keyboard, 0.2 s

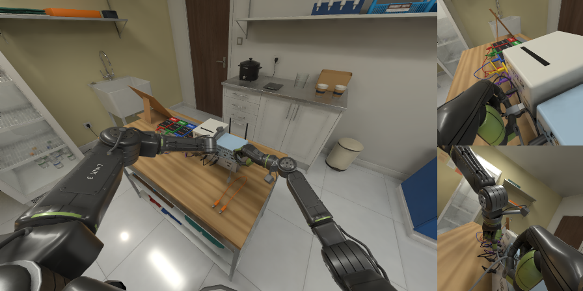R 74 474 482, -63 69 34, -50 -70 50, 0, tips 18 38 106, 20 47 107, 7 46 62, -10 44 56, -22 42 51. L -74 537 595, 21 91 36, 80 5 -60, 3, tips 19 -33 107, 18 -58 109, 7 -45 63, -10 -43 56, -22 -42 51. Base. Head 16 39. Camera 628, 0 63 77, 100 0 0

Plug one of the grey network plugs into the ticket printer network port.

L> d1 f6 x3
